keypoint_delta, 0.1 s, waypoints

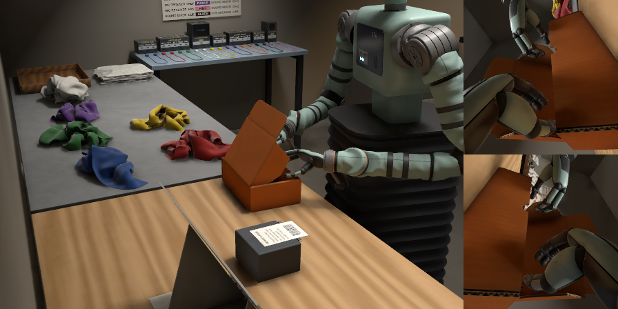R 84 584 1518, -85 38 -36, 19 -43 -88, 26, tips 13 19 105, 18 58 105, 4 58 105. L 141 586 1361, -89 37 -28, 43 43 -79, 26, tips 13 -19 105, 17 -58 105, 4 -59 105. Base. Camera 686, -1 37 93, 100 2 0

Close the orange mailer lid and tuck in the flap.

R500494520501500496499504504t500500500i500501501m500500499 L510494490502503496498501504t500499500i501499500m500500500 B500500500
